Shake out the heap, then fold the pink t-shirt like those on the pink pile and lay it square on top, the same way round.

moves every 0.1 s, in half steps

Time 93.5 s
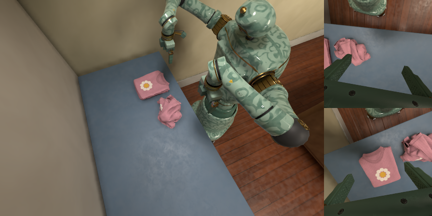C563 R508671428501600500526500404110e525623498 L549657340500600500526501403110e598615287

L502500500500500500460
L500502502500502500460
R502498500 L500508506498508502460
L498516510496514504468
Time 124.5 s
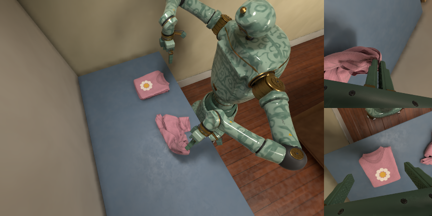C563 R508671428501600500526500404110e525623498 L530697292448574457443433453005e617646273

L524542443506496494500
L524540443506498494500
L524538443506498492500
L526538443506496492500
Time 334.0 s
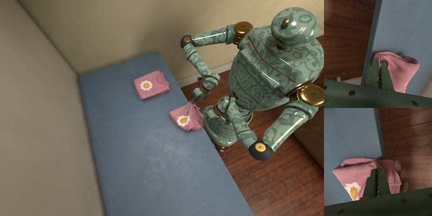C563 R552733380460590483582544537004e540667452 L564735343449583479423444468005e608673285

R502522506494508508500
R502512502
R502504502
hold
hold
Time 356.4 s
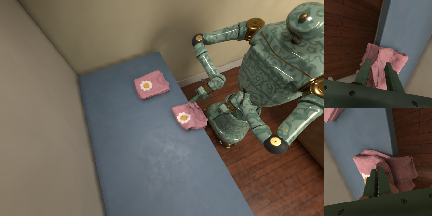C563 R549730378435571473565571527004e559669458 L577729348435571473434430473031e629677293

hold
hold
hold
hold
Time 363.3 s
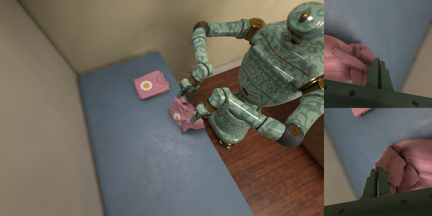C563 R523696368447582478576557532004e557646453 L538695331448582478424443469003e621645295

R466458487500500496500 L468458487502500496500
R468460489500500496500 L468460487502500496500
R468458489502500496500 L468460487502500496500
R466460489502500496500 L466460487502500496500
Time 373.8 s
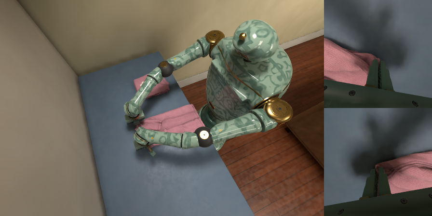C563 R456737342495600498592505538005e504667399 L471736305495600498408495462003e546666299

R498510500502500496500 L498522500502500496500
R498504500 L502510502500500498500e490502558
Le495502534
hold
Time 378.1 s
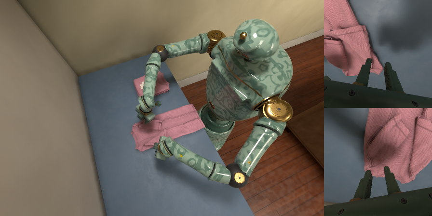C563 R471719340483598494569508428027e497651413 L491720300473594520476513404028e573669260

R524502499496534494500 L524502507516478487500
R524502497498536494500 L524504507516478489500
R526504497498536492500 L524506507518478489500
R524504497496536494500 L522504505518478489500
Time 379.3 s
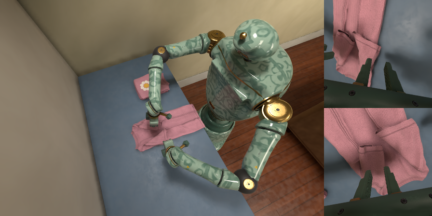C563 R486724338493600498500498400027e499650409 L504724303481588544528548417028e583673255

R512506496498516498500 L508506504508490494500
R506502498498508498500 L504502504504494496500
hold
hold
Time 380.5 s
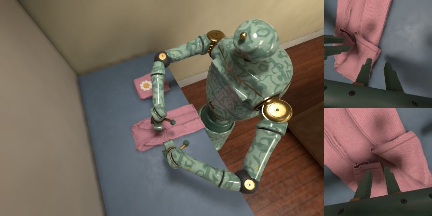C563 R493734335495600498495498400027e500655404 L505725304481587546534550420028e584674254

R502536500
R500534502
R500526502
R500514500
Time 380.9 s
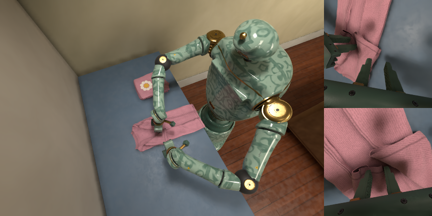C563 R493740335495600498496498400027e501659404 L505725304481587546534550420028e584674254

R502504500
hold
hold
R500498500500500500493
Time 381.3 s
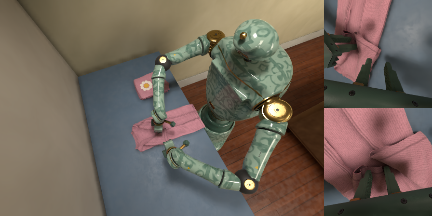C563 R493741335495600498496498400027e501660404 L505725304481587546534550420028e584674254

hold
hold
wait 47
R502500500500500500492
hold
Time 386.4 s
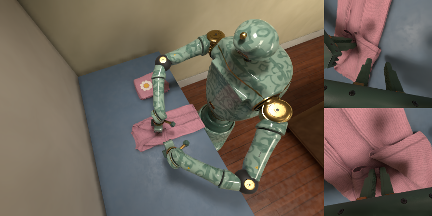C563 R493741335495600498496498400012e501660403 L505725304481587546534550420028e584674254

hold
hold
R500498502500500500494
R500498502500500500494
hold
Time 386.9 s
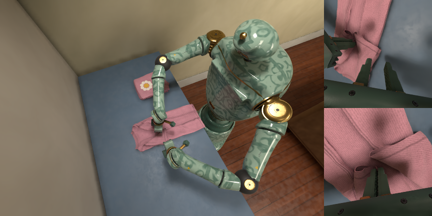C563 R493741335495600498496498400003e501660404 L505725304481587546534550420028e584674254

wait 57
R500492498500502500500
R498486496498506500500
R496478496498512500500
R496474494498514500500
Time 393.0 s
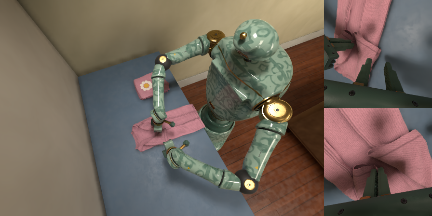C563 R492738334495600498491497400003e501658404 L505725304481587546534550420028e584674254

R494472492500516500500
R492478490500520500500
R488486488498524500500
R488494486498526500500e507492482
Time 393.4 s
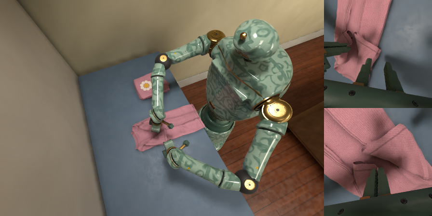C563 R490734332495600498477497403003e501656402 L505725304481587546534550420028e584674254

R489498482498530500500e509494476
R487500482498532500500
R485502481498530498500
R484506485498524500500
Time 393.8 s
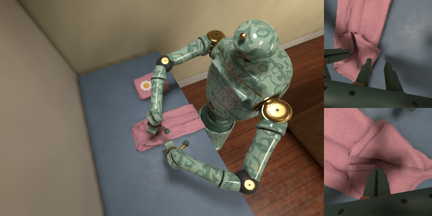C563 R487734328495600498457496410003e503656397 L505725304481587546534550420028e584674254

R490512488498514500500
R492516490
R494516492
R496512496
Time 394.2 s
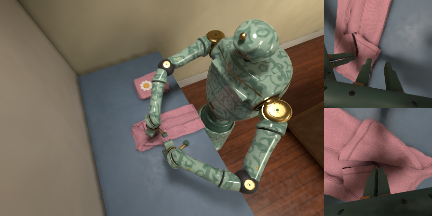C563 R485737326495600498451496413003e505659394 L505725304481587546534550420028e584674254

R498506498
hold
hold
hold
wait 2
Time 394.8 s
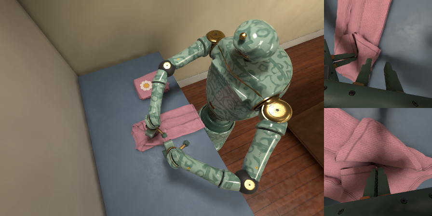C563 R485738325495600498451496413003e506659393 L505725304481587546534550420028e584674254

R502500500500502500516
hold
hold
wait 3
R500494500
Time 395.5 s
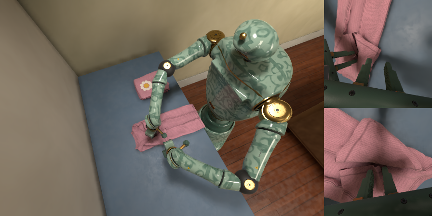C563 R485738325495600498451496413019e506660393 L505725304481587546534550420028e584674254

R496488496
R496474492
R496458492
R498452498500496502500 L502500500498500500496
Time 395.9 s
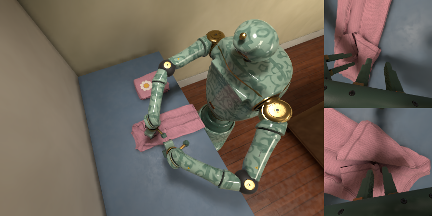C563 R484733324495600497451495413019e506657392 L505725304481587546534550420028e584674254

R498466508502492502500 L500500502496500500500
R499480518502486502500 L500502506492500498500
R499482528502478504500 L500504508488500496500
R501478538500472504500 L498506508486500494500
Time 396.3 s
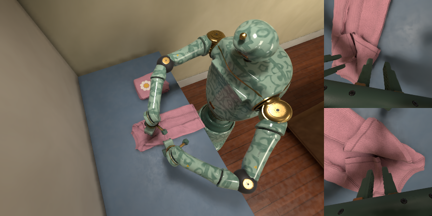C563 R484728327493600498460495409019e503653397 L504726305483589542534545418024e582673255

R505474544502468506500 L498506508484500493500
R504474546502466506500 L498506508482500493500
R506476548502466506500 L498506508480500493500
R508478550502466506500 L498508508480500493500
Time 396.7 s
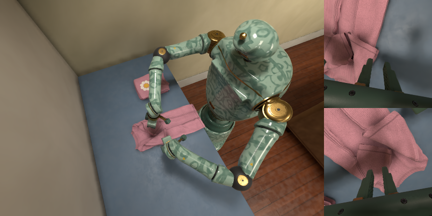C563 R485723336489599496483494402019e499649408 L504727306487594530536533413024e576671258

R510482550502466506500e486480554 L498506508480500493500
R510484550504466506500e490480552 L498508508482500493500e469482519
R512486552504466506500 L498508510484502493500
R514488556506466506500 L498506510484504493500
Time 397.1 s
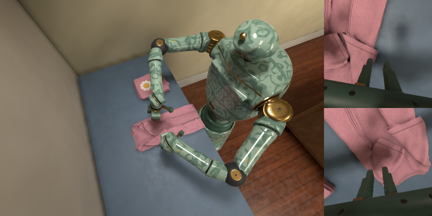C563 R486719347486599494508495400019e496645420 L503729308492598518537520409024e570668262

R520490561506466508500 L498508510484506493500
R522490561506466508500 L498508510484506495500
R524490563506466508500 L498508508484504495500
R526490563506466508500 L498506508484504495500
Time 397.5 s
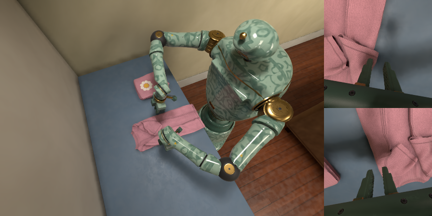C563 R491717359481598493532500405019e496643433 L503731310497600507534508406024e565666266

R528492561506466508500 L498508508486504494500
R528494557506466508500 L498508506486506494500
R526496553504468508500 L500510502484506495500
R526498549506468508500 L500510500486504498500
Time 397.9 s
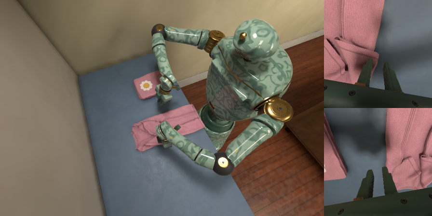C563 R496716371477597491554505416019e497642445 L502733311501600497531497405024e560665271

R527500545508466508500 L500510502
R525500541508466508500 L500512500
R523498539508468508500 L502514500
R523498537510468510500 L502514502
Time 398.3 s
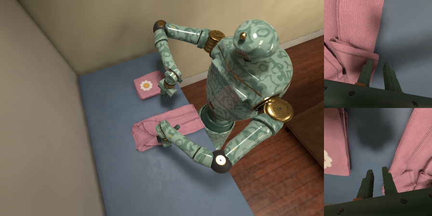C563 R501716380473596489572512432019e499643454 L502736311502600494530493405024e559667273

R523498535510468510500 L500514502
R521500531508468508500 L500516500
R519500527508472508500 L502516500
R517500523506476506500 L502512502
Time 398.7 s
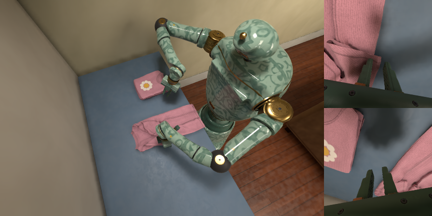C563 R505716387469594488584521451019e501644460 L502739311502600494530493405024e559669274

R514498514506482504500 L500510500
R510500508504488504500 L500506500
R504500504502494502500
R502500502
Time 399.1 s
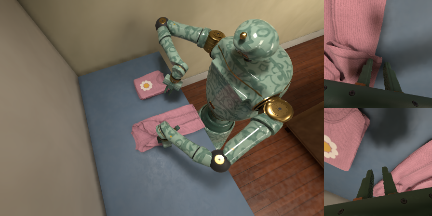C563 R507716389468594487588525460019e502644462 L502740311501600494530494405024e559669274

hold
hold
hold
L502504498508500502500
L502506498518500505500
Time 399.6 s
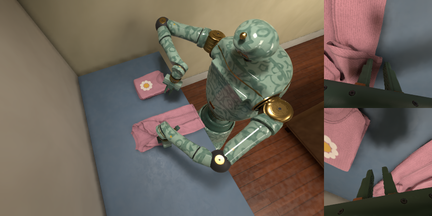C563 R507716389468594487588524460019e502644462 L502740311501600496530496405024e560670273

L502506498524500507500
L502504498524500507500
L500502498516500505500
hold
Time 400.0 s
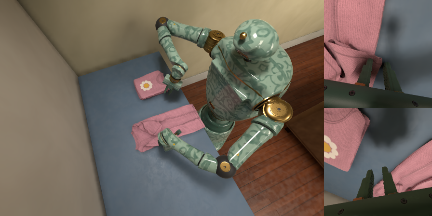C563 R507716389468594487588524460019e502644462 L502741311497599511530511405024e565673268

hold
L502500500500500500494
hold
hold
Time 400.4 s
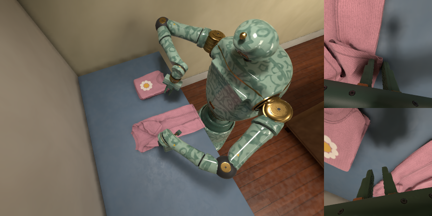C563 R507716389468594487588524460019e502644462 L502741311496599511530512405018e565673268

hold
L500500500500500500494
hold
hold
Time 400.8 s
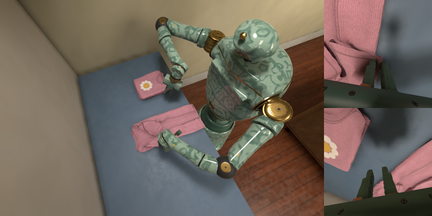C563 R507716389468594487588524460019e502644462 L502741311496599511530512405012e565673268

L502500500498500500494
L502500500498500500494
L500500502500500500495
hold
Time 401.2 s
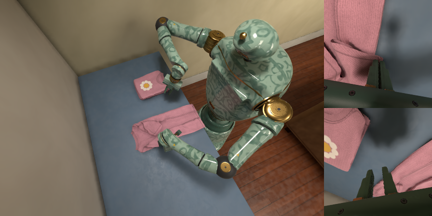C563 R507716389468594487588524460019e502644462 L502741311496599511530512405002e565673268

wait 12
L502502500
hold
hold
hold
L500494502498498498500
L500486502
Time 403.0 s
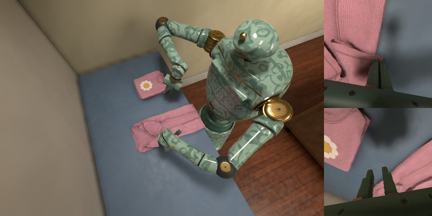C563 R507716389468594487588524460019e502644462 L502740311497599510531511405002e565673268

L498478504494494500500
L498472504492492502500
L496468508492490502500
L496466510492490500500
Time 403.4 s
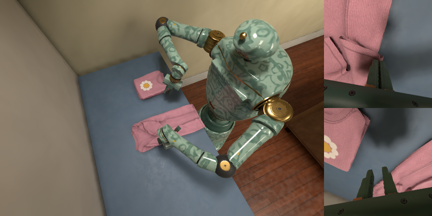C563 R507716389468594487588524460019e502644462 L501735312496600505536506407002e563669269

L494466512494490500500
L492466514494490500500
L489470516496488502500
L487470518496488502500
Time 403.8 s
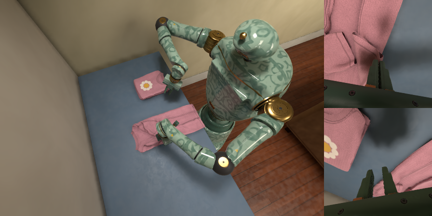C563 R507716389468594487588524460019e502644462 L499729315495600501544503410002e560664271

L485472522496488502500
L483472521496488502500
L483476521498488502500
L483478519498490502500
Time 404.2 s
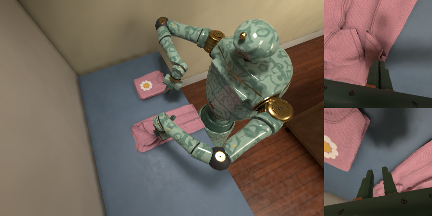C563 R507716389468594487588524460019e502644462 L496723320494600499551502414002e556660275

L487484516498492502500
L492488512
L496494506500498500500
L498498502500498500500
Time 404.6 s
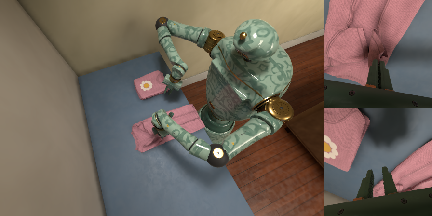C563 R507716389468594487588524460019e502644462 L494721322494600498553501415002e554658278

hold
hold
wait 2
L498498504500496500500
L494500510500490502500
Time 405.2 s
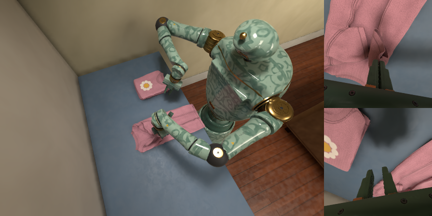C563 R507716389468594487588524460019e502644462 L493721322494600498555501417002e554658278

L489500516500484504500
L485502520500480504500
L481502521500478504500
L479504523500476506500
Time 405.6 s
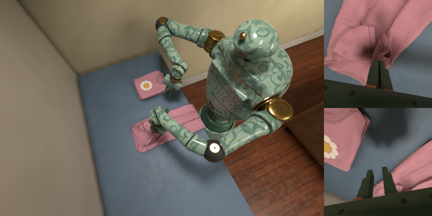C563 R507716389468594487588524460019e502644462 L490722326492600496567503425002e551658282

L481506523502474508500
L481508523502474506500
L481508521502474506500
L481510521500474506500
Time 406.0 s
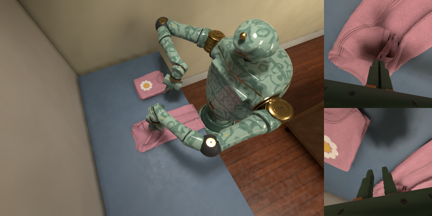C563 R507716389468594487588524460019e502644462 L486724331489599495579506439002e549659288

L483512521500474506500
L483512519502476506500
L483516517502478508500
L483522517502480508500
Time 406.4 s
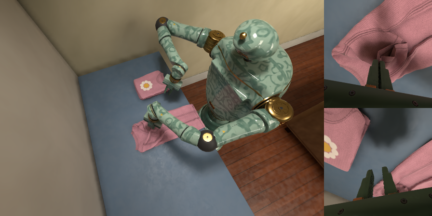C563 R507716389468594487588524460019e502644462 L482727335485599494588510454002e547660293

L483526515500480508500
L483526517502480506500
L485528516502480506500
L488526514502482506500
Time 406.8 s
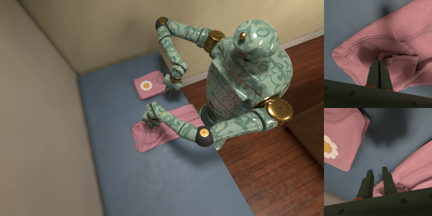C563 R507716389468594487588524460019e502644462 L479733338483598493593514467002e545664299

L492522510500486506500
L494514506500490504518
L498506502
L500502500
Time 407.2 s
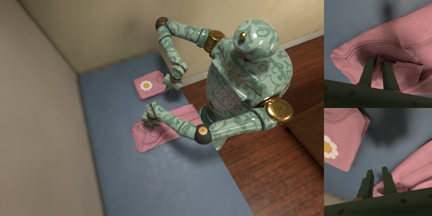C563 R507716389468594487588524460019e502644462 L478736339481598492595516473020e545666302

hold
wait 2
L500498502
L492498504
L486498506
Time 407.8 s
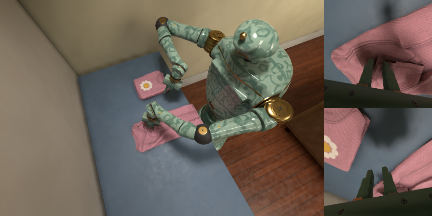C563 R507716389468594487588524460019e502644462 L477736339481598492595516473020e545666303

L480496507
L478492509
L480478507
L486468506
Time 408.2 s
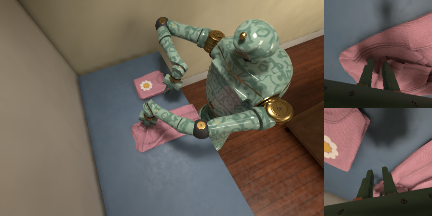C563 R507716389468594487588524460019e502644462 L472734341481598492595516473020e544666309

L496470500500506500500
L508478492498512500500
L517478485496520500500
L523474481494526500500
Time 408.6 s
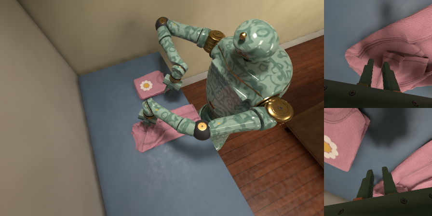C563 R507716389468594487588524460019e502644462 L473729340481598492592515465020e544663305

L527470479492532500500
L531468479492534498500
L533472477492536498500
L533474479492536498500
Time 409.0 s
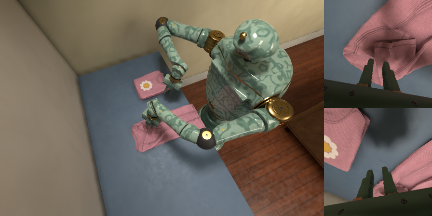C563 R507716389468594487588524460019e502644462 L479723335479597491581513443020e546659294

L537478479490536498500
L537482481490534498500
L537488481490534496500
L539492481490536496500e515486464
